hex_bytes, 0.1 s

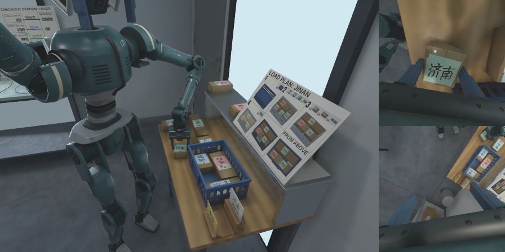R -164 54 492, 0 100 0, 51 0 86, 110. L -47 722 909, 1 100 2, 100 -1 0, 71. Base. Camera 775, 0 54 84, 100 0 0

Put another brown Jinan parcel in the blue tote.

8008008008008008000007FD80274080180380D78F800800800
